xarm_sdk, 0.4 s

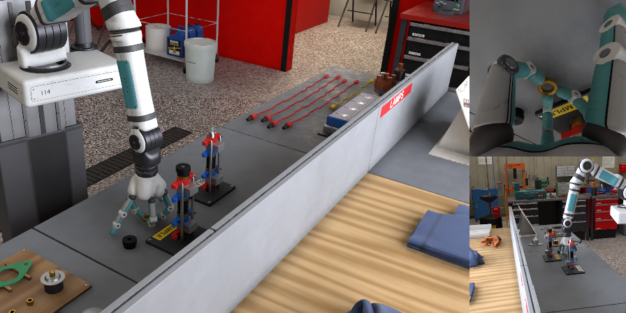R 487 66 832, 0 0 -100, 96 30 0, 27, tips 0 -21 131, 104 -33 137, 13 17 132, -13 17 132, -104 -34 137. Camera 1576 -612 1670, -66 60 -44, 65 75 5
arm.set_servo_cartesian([487.2, 66.4, 831.7, -180.0, 0.0, 107.2])
arm.set_gripper_position(145)
arm.move_thumb(0.0, -21.4, 131.4)
arm.move_index(103.6, -33.4, 137.3)
arm.move_middle(12.5, 17.4, 131.6)
arm.move_ring(-12.8, 17.5, 131.9)
arm.move_little(-103.7, -33.6, 137.2)

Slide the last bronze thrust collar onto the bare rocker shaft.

arm.set_servo_cartesian([466.0, 95.2, 898.2, -180.5, 0.1, 102.4])
arm.set_gripper_position(67)
arm.move_thumb(0.0, -18.5, 130.4)
arm.move_index(101.1, -32.9, 139.5)
arm.move_middle(11.5, 15.4, 130.6)
arm.move_ring(-11.3, 15.0, 130.1)
arm.move_little(-101.2, -33.1, 139.4)
